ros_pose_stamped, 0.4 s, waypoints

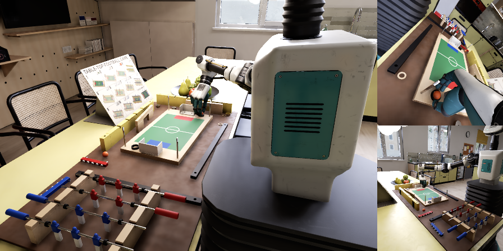R 355 -607 800, 0 0 -100, 27 96 0, 28, tips 14 25 124, 24 68 125, 7 69 125, -10 42 58, -22 41 53. Base. Camera 79 496 1286, 27 -85 -45, -95 -30 0
pose: {position: {x: 0.3550, y: -0.6074, z: 0.8000}, orientation: {x: -0.134, y: -0.991, z: -0.001, w: 0.001}}
gripper: {position: 0.0285}
thumb: {thumb_x: 0.0145, thumb_y: 0.0253, thumb_z: 0.1244}
index: {index_x: 0.0241, index_y: 0.0684, index_z: 0.1254}
middle: {middle_x: 0.0067, middle_y: 0.0692, middle_z: 0.1250}
ring: {ring_x: -0.0102, ring_y: 0.0415, ring_z: 0.0579}
little: {little_x: -0.0222, little_y: 0.0410, little_z: 0.0528}
base: {forward: 0.0000, left: 0.0000, turn_left: 0.000}

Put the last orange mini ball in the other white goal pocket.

pose: {position: {x: 0.3547, y: -0.6074, z: 0.8105}, orientation: {x: -0.134, y: -0.991, z: -0.001, w: 0.001}}
gripper: {position: 0.0307}
thumb: {thumb_x: 0.0146, thumb_y: 0.0240, thumb_z: 0.1245}
index: {index_x: 0.0241, index_y: 0.0695, index_z: 0.1255}
middle: {middle_x: 0.0066, middle_y: 0.0704, middle_z: 0.1250}
ring: {ring_x: -0.0100, ring_y: 0.0415, ring_z: 0.0636}
little: {little_x: -0.0220, little_y: 0.0400, little_z: 0.0581}
base: {forward: -0.0001, left: 0.0002, turn_left: 0.000}
